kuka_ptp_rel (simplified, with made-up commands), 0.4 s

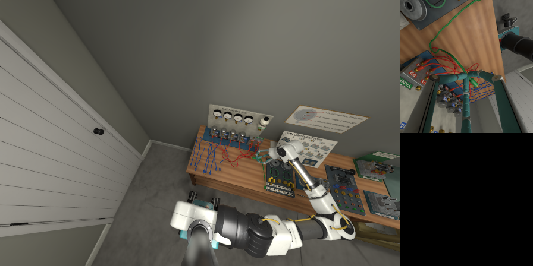R joints 46 72 -47 116 92 -81 -86, 491 -326 214, 5 33 -94, -56 79 25, 1, tips 0 -5 199, 9 5 201, -5 2 200. Torso joints 536. Base. Camera 39 6 1185, 49 13 -86, 25 -97 -1

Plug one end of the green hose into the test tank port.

PTP_REL {A1 0.72, A2 -1.14, A3 2.32, A4 -5.61, A5 5.20, A6 2.29, A7 22.23}
GRIP(41.4)
